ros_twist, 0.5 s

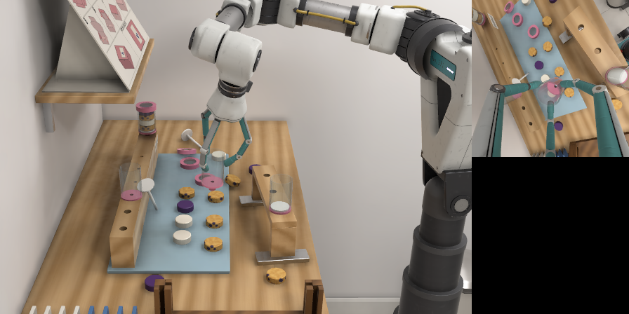R 526 -110 208, 15 -31 -94, -38 86 -35, 47, tips 0 -29 199, 26 15 199, -26 16 199. Base. Camera 685 1235 868, -14 -89 -43, -99 15 1

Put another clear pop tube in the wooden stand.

twist: {linear: {x: -0.179, y: -0.007, z: -0.017}, angular: {x: 0.00, y: 0.00, z: 0.00}}
gripper: {position: 0.032}
thumb: {thumb_x: 0.000, thumb_y: 0.000, thumb_z: 0.000}
index: {index_x: -0.001, index_y: 0.002, index_z: 0.000}
middle: {middle_x: 0.000, middle_y: 0.000, middle_z: 0.000}
cmd_vel: {linear: {x: 0.000, y: 0.000}, angular: {z: 0.000}}
